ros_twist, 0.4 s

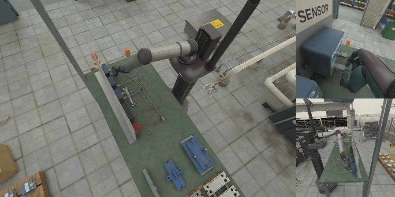R 561 -339 39, 42 -6 -91, -6 -100 3, 9, tips 17 31 107, 18 64 109, 7 46 63, -11 43 56, -22 42 51. Base. Camera 732 508 1227, -25 -35 -90, -87 50 5

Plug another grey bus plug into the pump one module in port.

twist: {linear: {x: 0.000, y: 0.001, z: -0.001}, angular: {x: 0.00, y: -0.01, z: -0.04}}
gripper: {position: 0.007}
thumb: {thumb_x: 0.002, thumb_y: 0.007, thumb_z: -0.001}
index: {index_x: 0.003, index_y: -0.007, index_z: -0.002}
middle: {middle_x: 0.000, middle_y: -0.003, middle_z: 0.024}
ring: {ring_x: 0.001, ring_y: -0.005, ring_z: 0.017}
little: {little_x: 0.000, little_y: -0.004, little_z: 0.016}
cmd_vel: {linear: {x: 0.000, y: 0.000}, angular: {z: -0.002}}
